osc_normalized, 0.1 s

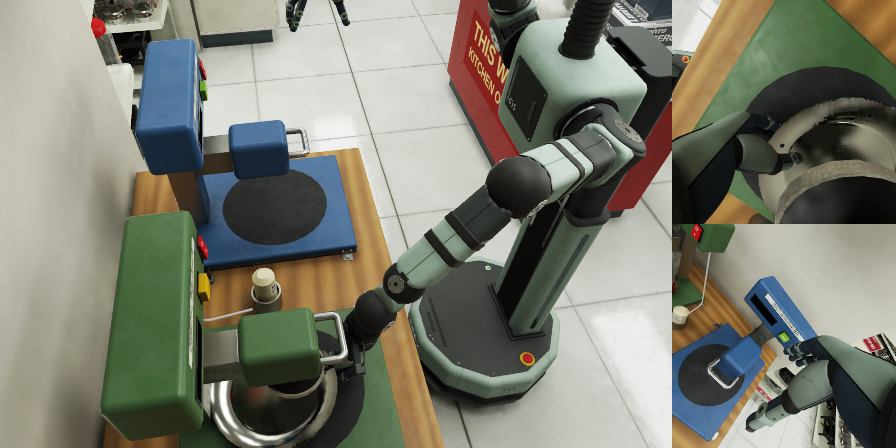R 553 -69 459, 0 0 -100, 100 0 0, 81, tips 13 -10 103, 18 89 104, 3 90 105, -11 90 102. L 631 421 36, 85 0 -53, 53 0 85, 23, tips 15 -32 105, 20 -69 105, 5 -66 105, -9 -34 56. Camera 667 824 950, -10 -63 -77, -99 16 0

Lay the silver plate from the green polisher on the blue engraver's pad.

[-0.001, 0.002, 0.000, 0.000, 0.000, 0.000, -1.00, 0.000, 0.000, 0.000, 0.000, 0.000, 0.000, 0.000, 0.000, 0.000, 0.000, 0.000, 0.000, 0.000, 0.000, 0.000, 0.000, 0.000, 0.000, 0.38, 0.000, 0.000, 0.000, 0.000, 0.000, 0.000, 0.000, 0.000, 0.000, 0.000, 0.000, 0.000]
